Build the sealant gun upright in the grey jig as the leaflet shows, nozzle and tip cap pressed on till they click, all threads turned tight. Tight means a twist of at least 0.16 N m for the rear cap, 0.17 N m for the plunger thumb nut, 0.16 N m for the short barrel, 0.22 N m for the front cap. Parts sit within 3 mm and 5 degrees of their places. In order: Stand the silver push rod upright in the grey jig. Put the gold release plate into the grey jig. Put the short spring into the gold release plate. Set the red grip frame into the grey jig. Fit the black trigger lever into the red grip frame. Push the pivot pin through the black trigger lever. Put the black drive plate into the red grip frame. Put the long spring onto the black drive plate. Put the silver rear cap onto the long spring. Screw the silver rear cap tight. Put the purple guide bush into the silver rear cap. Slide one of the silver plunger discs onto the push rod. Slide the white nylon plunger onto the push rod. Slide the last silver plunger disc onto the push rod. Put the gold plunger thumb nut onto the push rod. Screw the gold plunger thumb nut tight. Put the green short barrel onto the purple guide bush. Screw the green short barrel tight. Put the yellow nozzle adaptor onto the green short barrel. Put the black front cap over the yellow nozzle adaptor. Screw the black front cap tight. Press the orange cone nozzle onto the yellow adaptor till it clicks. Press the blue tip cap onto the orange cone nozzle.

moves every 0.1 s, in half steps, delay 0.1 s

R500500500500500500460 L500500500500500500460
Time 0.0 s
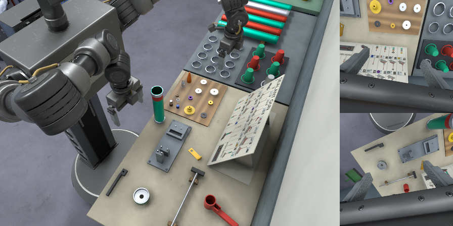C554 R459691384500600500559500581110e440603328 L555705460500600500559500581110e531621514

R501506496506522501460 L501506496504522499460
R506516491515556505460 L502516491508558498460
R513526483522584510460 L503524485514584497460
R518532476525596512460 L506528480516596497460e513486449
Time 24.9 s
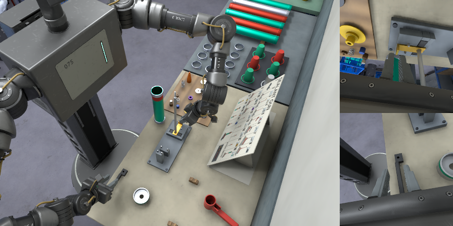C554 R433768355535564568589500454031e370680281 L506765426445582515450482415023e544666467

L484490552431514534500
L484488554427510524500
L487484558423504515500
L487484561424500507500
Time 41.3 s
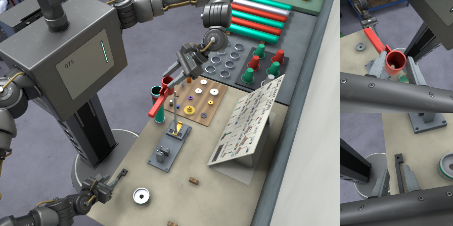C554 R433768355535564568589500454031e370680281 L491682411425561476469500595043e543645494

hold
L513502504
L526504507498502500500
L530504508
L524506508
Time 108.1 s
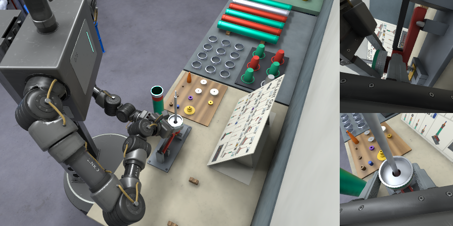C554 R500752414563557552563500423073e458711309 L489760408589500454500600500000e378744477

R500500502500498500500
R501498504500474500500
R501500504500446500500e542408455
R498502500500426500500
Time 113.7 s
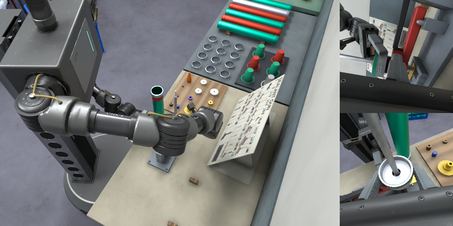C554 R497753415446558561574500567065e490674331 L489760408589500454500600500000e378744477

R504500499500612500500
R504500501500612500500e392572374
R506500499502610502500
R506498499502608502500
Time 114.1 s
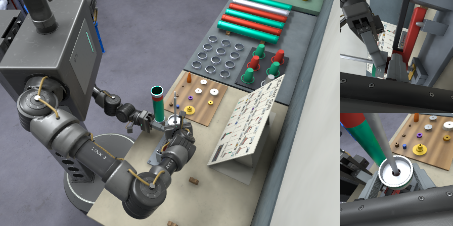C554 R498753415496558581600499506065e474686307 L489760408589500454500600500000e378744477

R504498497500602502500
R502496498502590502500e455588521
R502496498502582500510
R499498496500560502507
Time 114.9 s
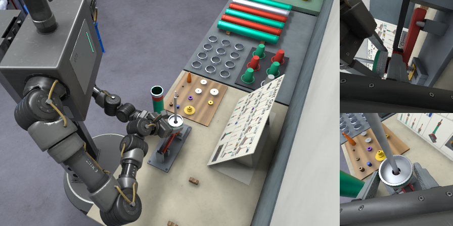C554 R499752414565557550561500421072e455715310 L489760408589500454500600500000e378744477

R499498504500452500500
R500500500500430500500
R496504499498416502500e547398467
R494504499498402502500
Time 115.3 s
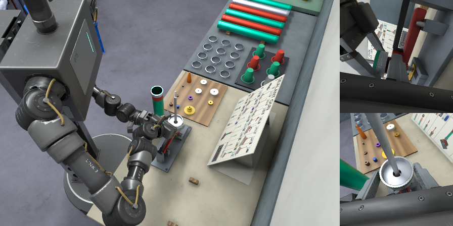C554 R499752415545556569584499446072e463698302 L490760408589500454500600500000e378744477

R492502500498394502500
R493500497498388502500
R493500497498386502500
R495498497498386502500e616416649
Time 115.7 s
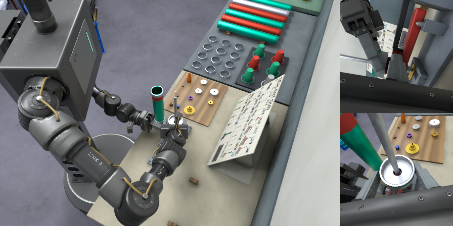C554 R498753415496557582600499506072e473687307 L489760407589500454500600500000e378744477

R495498497498388502500
R497496496498392502500
R500494498498414500487
R502494500500452500500
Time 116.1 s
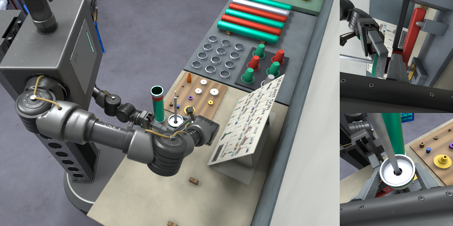C554 R497753414435557551562500579072e496669352 L490760408589500454500600500000e378744477

hold
hold
R500500498498518500500
R498502502498554500500
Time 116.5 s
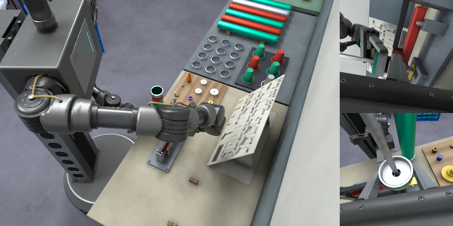C554 R497752414430557543552500585066e496668355 L489760407589500454500600500000e378744477

R500502502500586500500e444556295
R502502498502604500500
R504500497500612502500
R506500499500612500500
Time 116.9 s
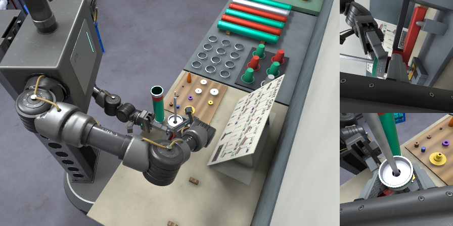C554 R498753414459557571586499550066e487677324 L489760407589500454500600500000e378744477

R506500501500610500500
R506500499500610502500e418570444
R504498497502608502500
R502498498502596502500
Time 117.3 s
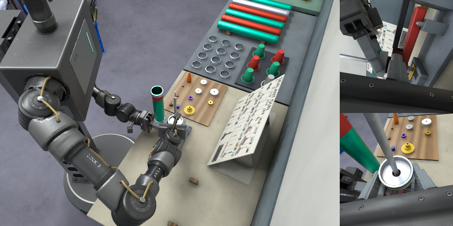C554 R499753415520558579597499476066e467692303 L489760408589500454500600500000e378744477

R502496500502584500500
R500498498502570502510
R497500496500544502507
hold
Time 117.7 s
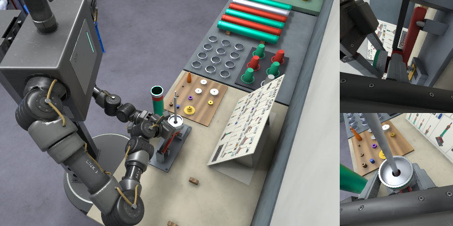C554 R500752414561557554567499425066e457712307 L490760408589500454500600500000e378744477

R498500500
hold
hold
hold
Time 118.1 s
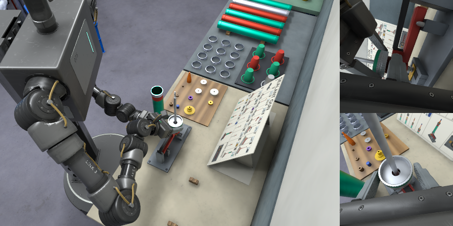C554 R499752414565557550561500421073e454716310 L490760408589500454500600500000e378744477

hold
hold
R501498504502470500500e535438471
R501498506502440500500
R500502498498420502500
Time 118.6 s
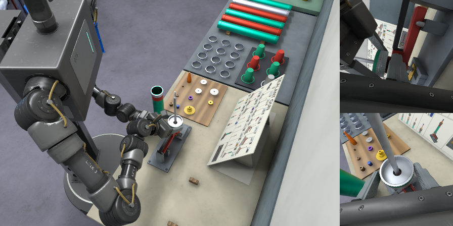C554 R499752415562556554566500425073e456713308 L489760408589500454500600500000e378744477

R494506499498408502500
R494504499498398502500
R493502497498390502500
R495500497498388502500e599420579
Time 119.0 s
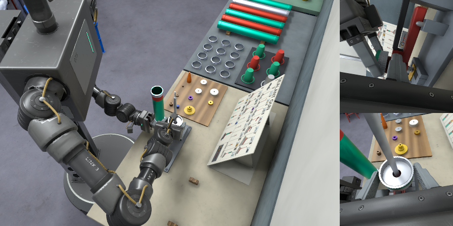C554 R499753415520557580597499476073e467693303 L489760407589500454500600500000e378744477

R495500497498388502500
R495498497498388500500
R495496497500390500500
R498496498500396500487
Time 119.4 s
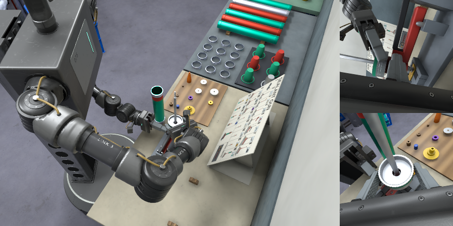C554 R497753414452557567581500559073e492674335 L489760407589500454500600500000e378744477

R502494500498430500500
R504492499498468500500
R501496496500492500500
R501498496500500500500
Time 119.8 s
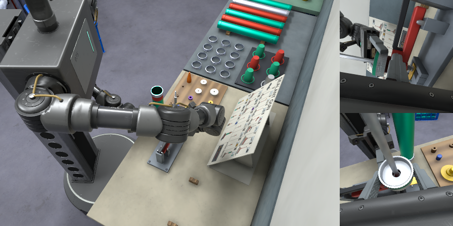C554 R498753414430557542552500586066e496668357 L490760408589500454500600500000e378744477

R500502500498530500500
R500502502498568500500e463534330
R502500500500598500500
R504498497502610500500
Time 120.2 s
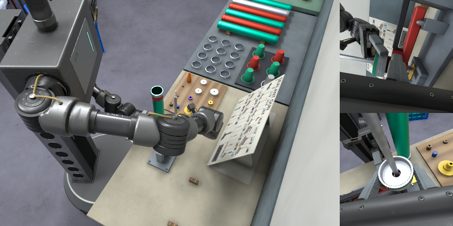C554 R498753415440558555568500574066e494671343 L490760408589500454500600500000e378744477

R506498499500612502500
R506498501500612502500
R504498499500612500500
R504496497502610502500
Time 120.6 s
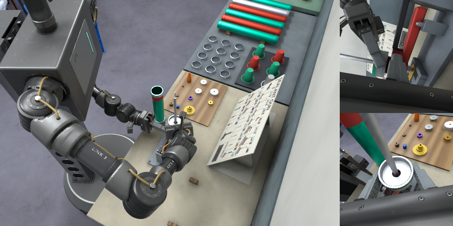C554 R499753415495558582600499507066e474687308 L490760408589500454500600500000e378744477

R503496495502602502500
R504496497502592502500e453588519
R502494500502582500510
R498498498500560502507
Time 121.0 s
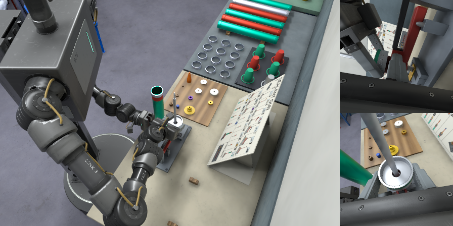C554 R500753414549557566580499440066e460703304 L490760407589500454500600500000e378744477

R495502495500532502500
hold
hold
R503498504502482500500
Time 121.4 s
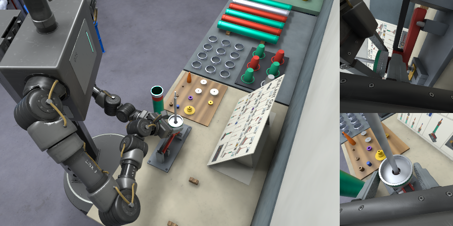C554 R499753414565557550561500421073e454715310 L489760408589500454500600500000e378744477

R499498506500452500500
R498500502500430500500
R494504499498414502500e550398466
R494502499498402502500
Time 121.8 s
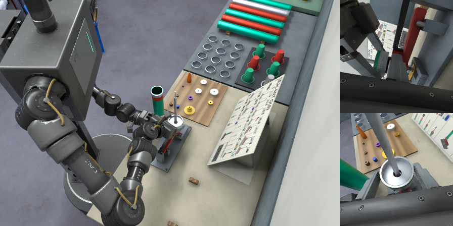C554 R500752415550556566580499440073e460704304 L489760408589500454500600500000e378744477

R494502499498394502500
R494502499498388502500
R493500497498386502500e608424606
R495498495498386502500
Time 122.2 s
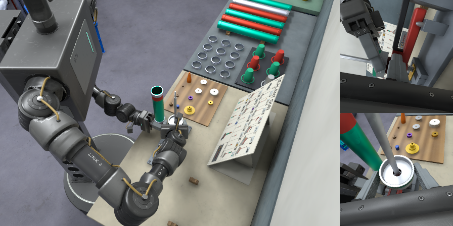C554 R498753415496557582600499506073e473688307 L489760407589500454500600500000e378744477

R495496497498390502500
R495496497500394502500
R500494498500414500487
R504494499498454498500
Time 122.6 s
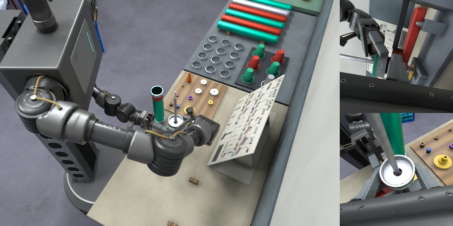C554 R497753414439556556567500574073e494673342 L490760407589500454500600500000e378744477

R502496498
hold
R498500498500516502500
R498502502500552500500e478524364
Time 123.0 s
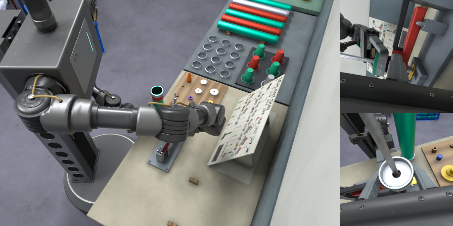C554 R498753414430557543552500585065e496669355 L489760407589500454500600500000e378744477

R500502502500586500500
R504500499500606500500
R506500497500612502500
R506500499500614500500
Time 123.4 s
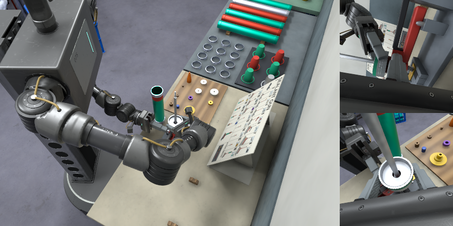C554 R498753415466557574591500542065e481682316 L489760407589500454500600500000e378744477

R506500499500612500500
R506498497500610502500
R505498495502606502500
R503498495502594502500
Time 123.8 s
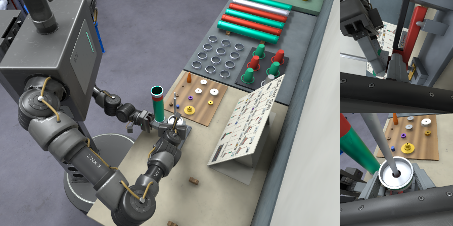C554 R499753415521557579597499475065e467693303 L489760408589500454500600500000e378744477

R502496498502584500500
R499498496500572500510e453600550
R495500497500542502508
R495500497500516502500
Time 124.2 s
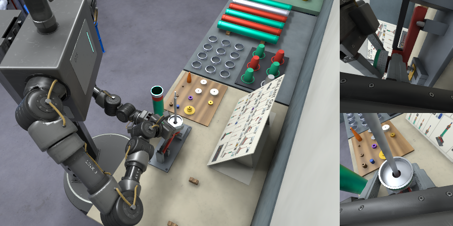C554 R500753414562557554566499425065e456712308 L489760408589500454500600500000e378744477

hold
hold
R500500502
hold
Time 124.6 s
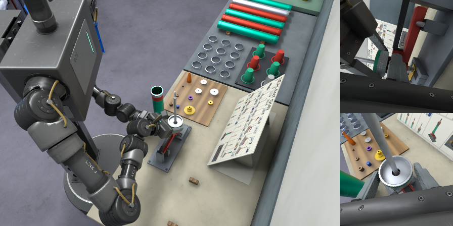C554 R499753413565557550561500421073e454715309 L490760408589500454500600500000e378744477

hold
hold
R501500504500470500500
R499500506500440500500
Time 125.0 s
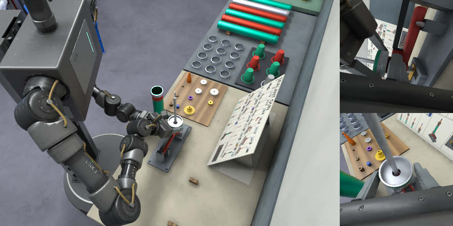C554 R499752415562557554566500425073e456713308 L489760408589500454500600500000e378744477

R498504498500422500500
R494506499498410502500
R493502497498398502500
R493500497498390502500
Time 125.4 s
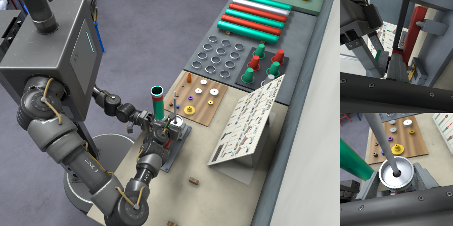C554 R499753415528557577594499467073e463698302 L489760407589500454500600500000e378744477

R493500497498388502500e600420576
R496500499498386502500
R495498497498386502500
R496496499500390502500
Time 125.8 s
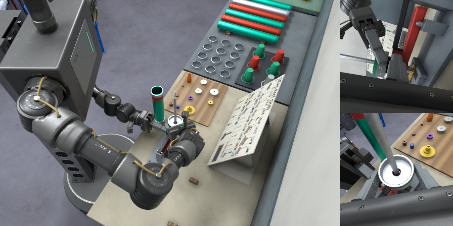C554 R498754414465557574591499542073e481683316 L489760407589500454500600500000e378744477

R497496496500398502487
R502494498500430500500
R504494499498468498500
hold
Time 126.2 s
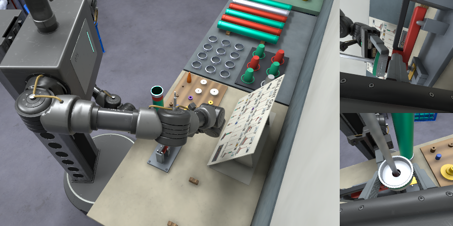C554 R498753414430557543552500585065e496670355 L490760408589500454500600500000e378744477

R499498496500502500500
R498500500500532500500
R499500504498568500500e463540330
R502500500500596500500
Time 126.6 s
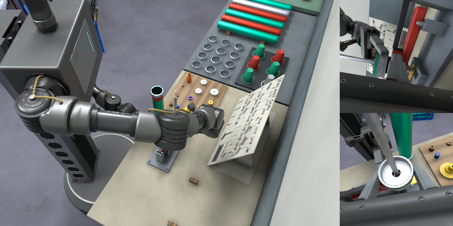C554 R497753415440558555568500573066e494672342 L490760408589500454500600500000e378744477

R506500497502610502500
R506500497500614502500e386582331
R506498499500612502500
R504498499500610502500
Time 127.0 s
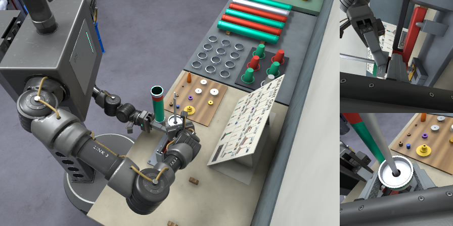C554 R498753415488558581599499515065e478685313 L489760407589500454500600500000e378744477

R506498499502610502500
R504496497502602500500
R502496498502590502500e451588520
R502494500502582500510
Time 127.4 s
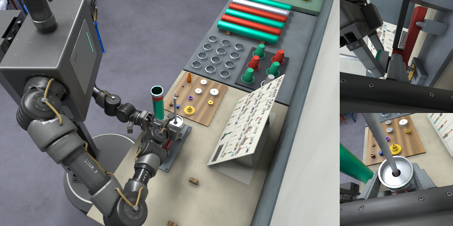C554 R499753414545557569584499446065e462700302 L490760407589500454500600500000e378744477

R499498496500560502507
R495502495500532502500
hold
hold
